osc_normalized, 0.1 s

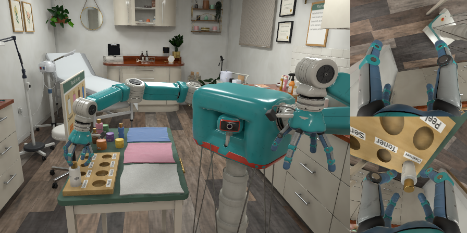R 673 -276 945, 22 -3 -98, 79 59 16, 66, tips 0 -40 123, 39 0 123, 0 39 123, -39 0 123. L 374 443 1136, 0 -1 -100, 0 -100 1, 126, tips 0 73 123, 73 0 123, 0 -73 123, -73 0 123. Base. Camera 1033 704 1426, -64 -72 -29, -75 66 2

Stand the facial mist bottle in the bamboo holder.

[-0.002, 0.001, 0.024, 0.000, 0.000, 0.000, -0.04, 0.000, 0.000, 0.000, 0.000, 0.000, 0.000, 0.000, 0.000, 0.000, 0.000, 0.000, 0.000, 0.000, 0.000, 0.000, 0.000, 0.000, 0.000, -1.00, 0.000, 0.000, 0.000, 0.000, 0.000, 0.000, 0.000, 0.000, 0.000, 0.000, 0.000, 0.000, 0.000, 0.000, 0.000]
